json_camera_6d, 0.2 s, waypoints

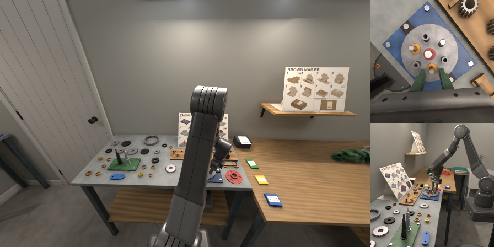R 174 303 802, -17 79 59, 60 -39 70, 33. Base. Camera 1552, 0 -87 -49
{"arm": {"position": [0.174, 0.303, 0.802], "rotation": [-0.781, -0.470, 0.411, 0.601, -0.388, 0.698], "gripper": 0.033}, "base": [0.000, 0.000, 0.000]}

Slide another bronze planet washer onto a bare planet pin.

{"arm": {"position": [0.184, 0.266, 0.792], "rotation": [-0.784, -0.455, 0.422, 0.601, -0.391, 0.697], "gripper": 0.033}, "base": [0.000, 0.000, 0.000]}
